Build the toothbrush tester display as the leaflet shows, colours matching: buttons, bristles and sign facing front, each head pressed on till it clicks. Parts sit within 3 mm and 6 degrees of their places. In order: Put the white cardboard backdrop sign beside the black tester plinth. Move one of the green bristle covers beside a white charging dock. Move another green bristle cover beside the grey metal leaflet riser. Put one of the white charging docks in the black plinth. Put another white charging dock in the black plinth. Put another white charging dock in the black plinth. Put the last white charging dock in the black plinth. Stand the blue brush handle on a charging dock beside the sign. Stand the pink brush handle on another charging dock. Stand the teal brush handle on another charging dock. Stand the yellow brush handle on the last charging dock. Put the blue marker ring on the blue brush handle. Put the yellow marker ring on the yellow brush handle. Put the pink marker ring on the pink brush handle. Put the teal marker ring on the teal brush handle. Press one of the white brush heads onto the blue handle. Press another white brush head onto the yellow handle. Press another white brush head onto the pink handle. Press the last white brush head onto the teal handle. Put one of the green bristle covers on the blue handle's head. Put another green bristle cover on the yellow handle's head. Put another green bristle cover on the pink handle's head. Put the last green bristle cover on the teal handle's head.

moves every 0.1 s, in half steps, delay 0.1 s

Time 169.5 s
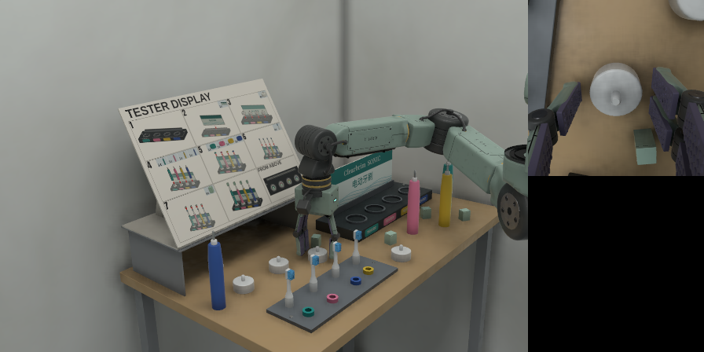C518 R525640542500600500411500545060e605586583

hold
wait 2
R500500500498500500460
R500500500498500500460
R500500500500500500460
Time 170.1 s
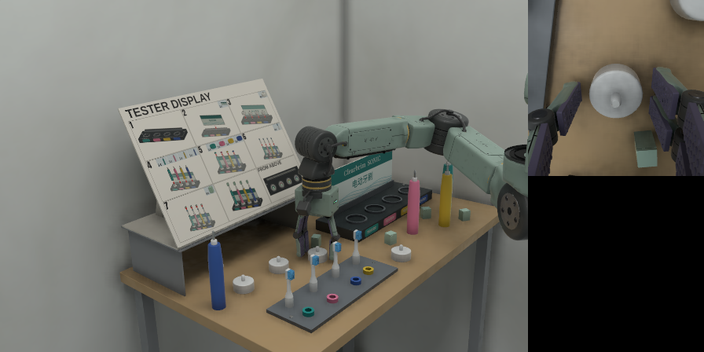C518 R525641542500600500411500545060e605587583

R500500500500500500460
R500500500500500500460
R500500500500500500460
R500500500500500500490
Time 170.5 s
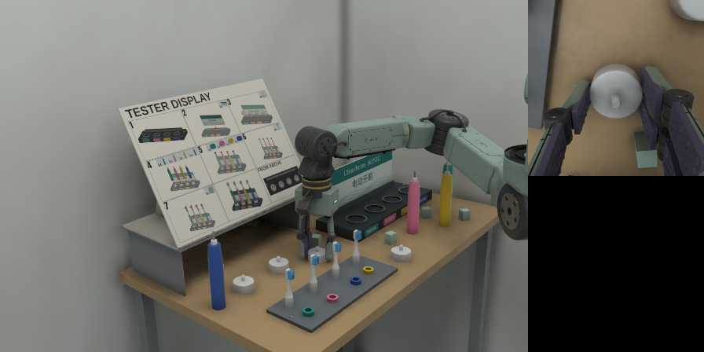C518 R525641542500600500411500545042e605587583

R500500500500500500490
R502486502500500500490
R504460506
R517438521
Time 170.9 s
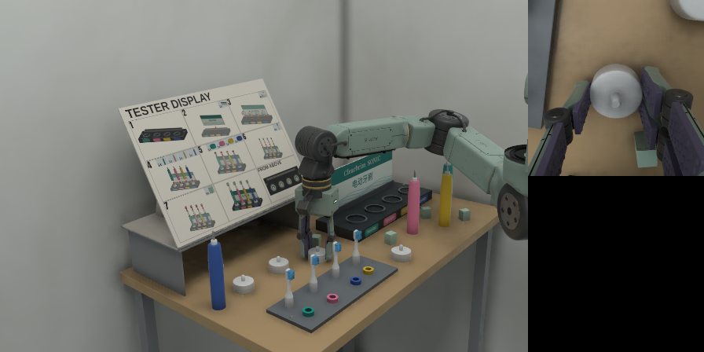C518 R525640542500600500411500545041e605586583

R538434548
R558448573
R570470587e598484505
R575488590e604480499
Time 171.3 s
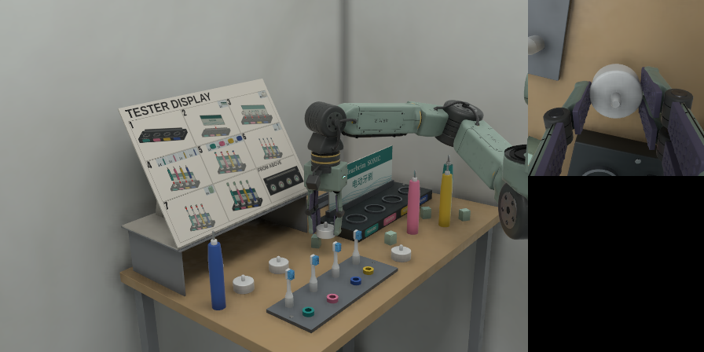C518 R532628551500600500411500545041e615582584

R575496592e602488495
R575500594e594510495
R573502591e584516492
R575500594e585498484
